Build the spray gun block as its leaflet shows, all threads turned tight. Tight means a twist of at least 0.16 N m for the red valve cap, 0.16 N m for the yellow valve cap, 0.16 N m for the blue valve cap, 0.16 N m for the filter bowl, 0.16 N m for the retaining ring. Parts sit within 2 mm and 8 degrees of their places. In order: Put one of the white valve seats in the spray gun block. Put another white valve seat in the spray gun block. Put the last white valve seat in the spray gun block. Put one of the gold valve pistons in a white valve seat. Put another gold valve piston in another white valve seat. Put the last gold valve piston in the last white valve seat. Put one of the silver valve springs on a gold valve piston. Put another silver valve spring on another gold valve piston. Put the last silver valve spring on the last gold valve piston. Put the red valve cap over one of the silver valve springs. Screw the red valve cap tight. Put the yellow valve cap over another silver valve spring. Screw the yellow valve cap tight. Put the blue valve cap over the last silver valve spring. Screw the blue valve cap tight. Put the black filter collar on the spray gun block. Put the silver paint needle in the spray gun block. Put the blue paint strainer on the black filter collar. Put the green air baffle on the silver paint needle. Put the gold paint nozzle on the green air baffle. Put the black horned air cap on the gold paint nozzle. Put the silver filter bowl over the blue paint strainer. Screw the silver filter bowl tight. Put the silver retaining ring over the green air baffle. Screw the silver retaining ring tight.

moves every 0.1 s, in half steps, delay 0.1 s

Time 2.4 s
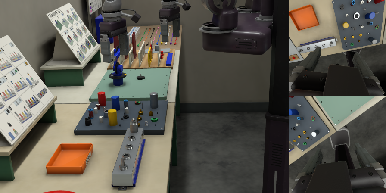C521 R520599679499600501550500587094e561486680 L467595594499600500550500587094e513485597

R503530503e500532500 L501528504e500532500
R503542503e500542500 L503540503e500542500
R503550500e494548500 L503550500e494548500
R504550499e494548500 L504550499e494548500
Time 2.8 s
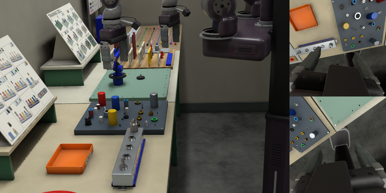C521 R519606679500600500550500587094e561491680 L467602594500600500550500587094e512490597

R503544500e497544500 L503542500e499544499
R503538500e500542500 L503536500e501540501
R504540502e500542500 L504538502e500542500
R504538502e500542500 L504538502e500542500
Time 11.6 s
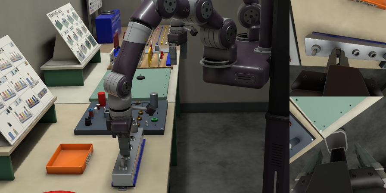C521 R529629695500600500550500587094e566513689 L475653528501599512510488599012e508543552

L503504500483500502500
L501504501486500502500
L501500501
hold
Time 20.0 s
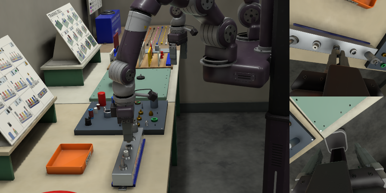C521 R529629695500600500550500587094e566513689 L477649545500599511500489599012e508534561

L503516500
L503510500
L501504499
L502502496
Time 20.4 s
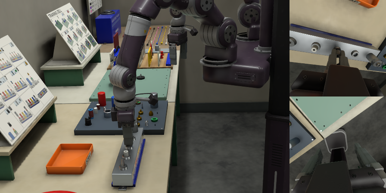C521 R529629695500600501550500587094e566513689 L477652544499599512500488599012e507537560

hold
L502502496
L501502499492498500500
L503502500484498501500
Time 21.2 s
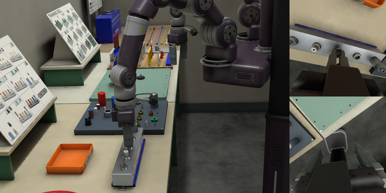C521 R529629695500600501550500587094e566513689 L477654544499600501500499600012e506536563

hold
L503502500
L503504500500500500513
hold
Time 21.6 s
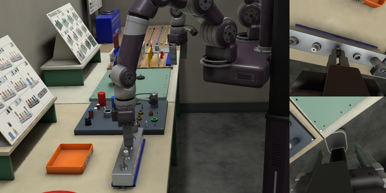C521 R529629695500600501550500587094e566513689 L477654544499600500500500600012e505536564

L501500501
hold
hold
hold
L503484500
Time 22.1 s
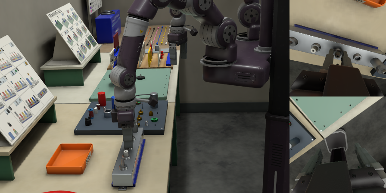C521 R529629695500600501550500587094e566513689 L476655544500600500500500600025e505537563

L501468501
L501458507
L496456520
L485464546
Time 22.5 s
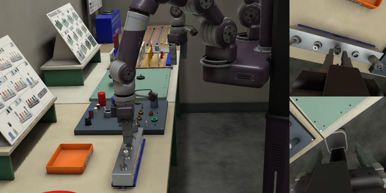C521 R529629695500600501550500587094e566513689 L476649545499600500500500600025e507533565

L472476574500502500505
L466484590
L462490599500502500500
L461494600
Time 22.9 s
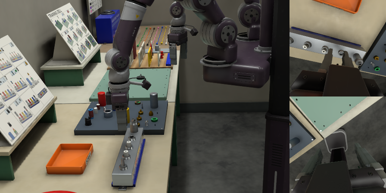C521 R529629695500600501550500587094e566513689 L471644559499600500501500600030e505528575

L462496601501504501500
L464498600
L462500601503504500500
L461502600503504500500
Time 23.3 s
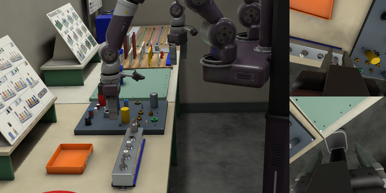C521 R529629695500600501550500587094e566513689 L461643582499600499503501600030e500529591

L459502601501504501500
L461504603501504501500
L462506601501504501500
L464508600501504501500
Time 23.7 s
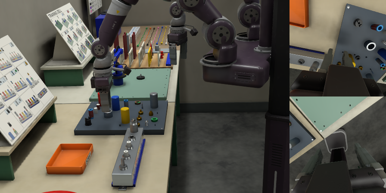C521 R529629695500600501550500587094e566513689 L453644601500600499505501600030e496532601

L462510601
L461516600503504500500
L461520597
L464526592501502501500
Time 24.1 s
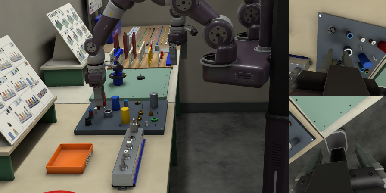C521 R529629695500600501550500587094e566513689 L445647622500600500508500600030e492539613

L467530583
L480532558501502501500
L490530531
L497516511
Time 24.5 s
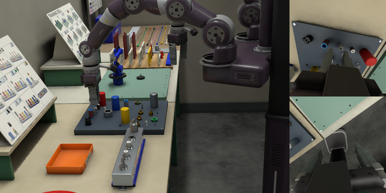C521 R529629695500600501550500587094e567513689 L438653639501600500509500600030e488551623

L500504503
hold
hold
L503508500
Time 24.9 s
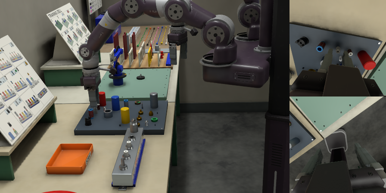C521 R529629695500600501550500587094e567513689 L437655640500600500509500600030e488553624

L504516502501500501500
L503520503
L501518501
L503516500
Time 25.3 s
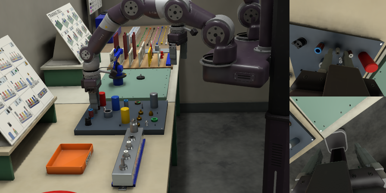C521 R529629695500600500550500587094e567513689 L438658641500600501510499600030e487555624

L503512500
hold
L503500500
L503498500500500500470
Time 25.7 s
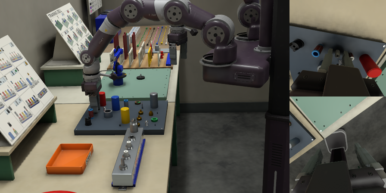C521 R529629695500600500550500587094e567513689 L438661641500600501509499600030e487557624

hold
hold
hold
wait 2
L503482500
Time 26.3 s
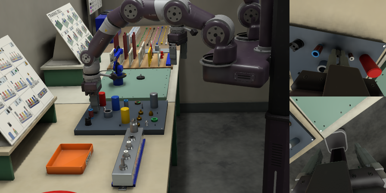C521 R529629695500600500550500587094e567513689 L438661641500600501509499600013e487557624

L506464495
L516442472
L527432449
L539438427503500500500
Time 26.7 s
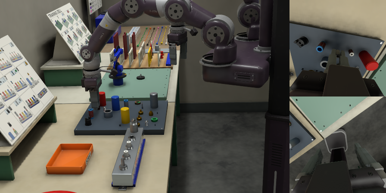C521 R528629695500600500550500587094e567513689 L439655638499600501509499600013e488551622

L547450412504500499500
L552464405503500497500
L552472402503500497500
L552480402503500497500
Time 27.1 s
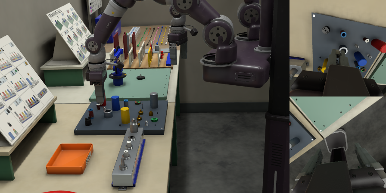C521 R529629695500600500550500587094e566513689 L447644621499600504509496599013e494536611

L552484402503500497500
L553488404503500497500
L553490401503502497500
L553496401503500497500
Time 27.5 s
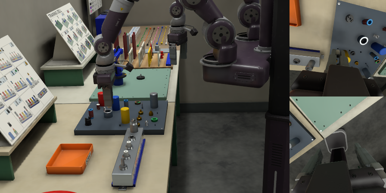C521 R529629695500600500550500587094e566513689 L458641600499600507509493599013e500528598

L553500401503500500500
L553506401503500500500
L553510401501500499500
L550520406501500499500
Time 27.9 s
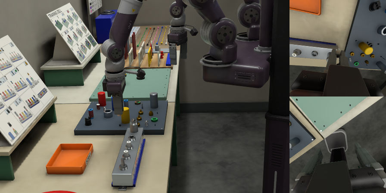C521 R529629695500600500550500587094e566513689 L470641576499599511510489599013e506526580

L545528416501500499500
L533532441
L520530468
L511518488
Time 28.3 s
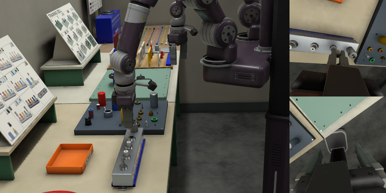C521 R529629695500600501550500587094e566513689 L477647561500599512509488599013e507531571

hold
hold
hold
L503506500
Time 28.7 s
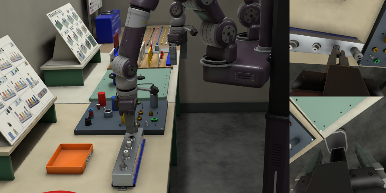C521 R529629695500600500550500587094e566513689 L478649561500599512509488599013e507531570

L503516500
L503516500
L503510500
hold
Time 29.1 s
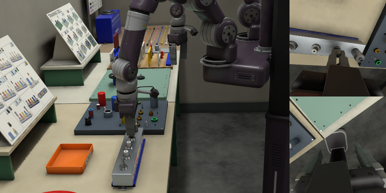C521 R529629695500600501550500587094e566513689 L478652560500599512509488599013e506533569

L503500497
L503500494
L502502496
L501502499493500501500
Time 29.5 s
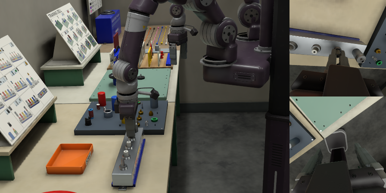C521 R529629695500600500550500587094e566513689 L478652560500599512510488599013e506534569

L503504500486500502500
L501504501483500502500
L503502503486500502500
L503500503491500502500
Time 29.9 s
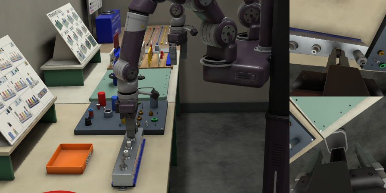C521 R529629695500600500550500587094e566513689 L478654560500600503509497600013e505533572

hold
hold
hold
hold
L503502500
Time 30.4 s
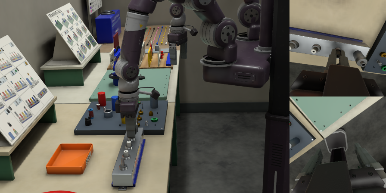C521 R529629695500600501550500587094e566513689 L478654560499600500509500600013e505533573

L503504500500500500512
hold
L501500501
hold
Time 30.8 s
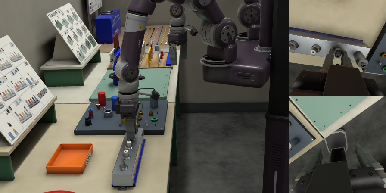C521 R529629695500600501550500587094e566513689 L478655560499600500509500600025e504534573

L503498500
hold
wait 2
L501484501
L503466503
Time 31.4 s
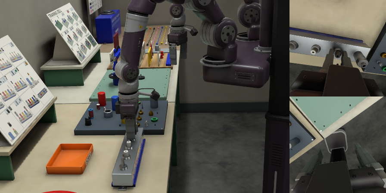C521 R529629695500600501550500587094e566513689 L478655560499600501509500600025e504534573

L504442513
L506428527500500500511
L507436553
L509460578
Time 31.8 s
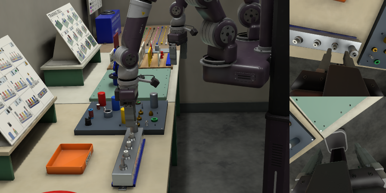C521 R529629695500600501550500587094e566513689 L479642564498600500509500600036e509526577

L512490594
L513514601
L512532600
L511542595
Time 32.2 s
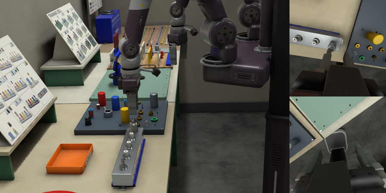C521 R529629695500600501550500587094e566513689 L480642584499600500509500600036e510521589

L512550588
L511550578
L508542554
L507530532
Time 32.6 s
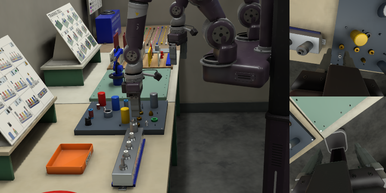C521 R528629695500600501550500587094e566513689 L482652601499600500509500600036e504528600

L505516514
hold
hold
hold
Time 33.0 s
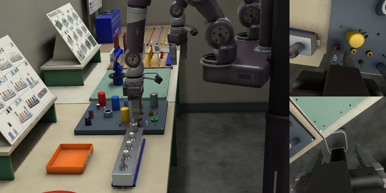C521 R529629695500600501550500587094e566513689 L482655604499600501509500600036e502531603

L501512499500502500500
L500524497
L500532497
L501532499
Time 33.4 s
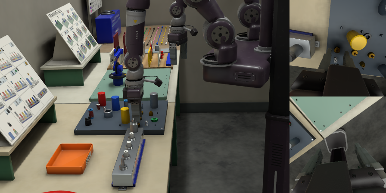C521 R529629695500600500550500587094e566513689 L482659604499600501510500599036e500533603

L503524500
L503516500
hold
hold
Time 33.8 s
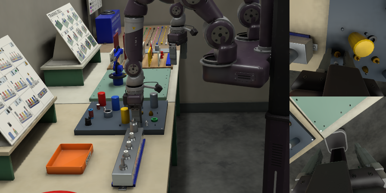C521 R529629695500600500550500587094e566513689 L482664603499600501510500599036e497539603

L503498500
L503498500500500500464
hold
hold
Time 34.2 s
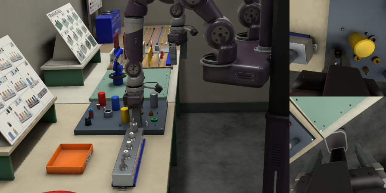C521 R529629695500600501550500587094e566513689 L482664603499600501510500599019e497539602

hold
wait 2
L503484500
L501466499
L502440493
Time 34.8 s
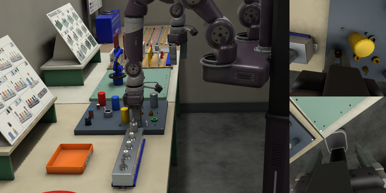C521 R529629695500600501550500587094e566513689 L482663603499600501510500599018e497538602

L501420483
L499416460
L496422436
L493438417499498499500
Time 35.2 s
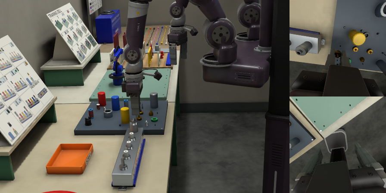C521 R529629695500600500550500587094e566513689 L481648599499600501510499599018e506526599

L492450408
L492462402
L494472401
L493480396
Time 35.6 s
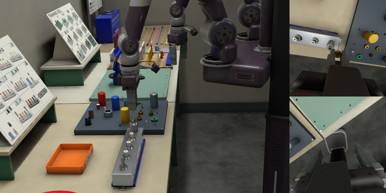C521 R529629695500600500550500587094e566513689 L480637580499600501510499600018e513519588

L493486396
L493490393
L493496393
L494504395
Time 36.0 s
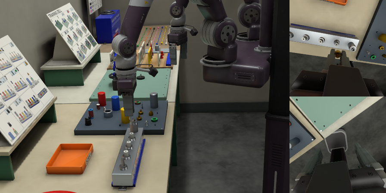C521 R529629695500600500550500587094e566513689 L477634559499600501510499600018e514521577

L494512395
L495524402
L494532416
L497534443
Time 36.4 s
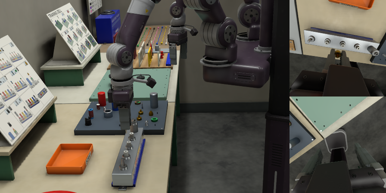C521 R529629695500600500550500587094e566513689 L476637537500600501510499600018e512528564

L500528470
L502514490
L501504499
hold
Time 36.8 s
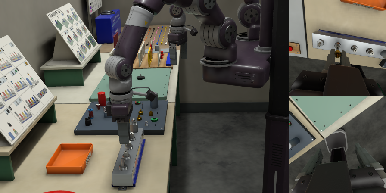C521 R529629695500600501550500587094e566513689 L475643528499600500510500600018e511534559

hold
L503506500
L504514502
L504518502
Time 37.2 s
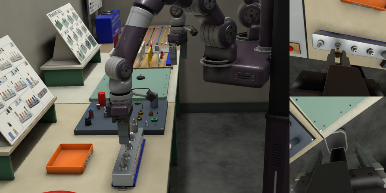C521 R529629695500600501550500587094e566513689 L475644528499600500510500600018e510534558

L503518500
L503518500
L501516501
L501514501
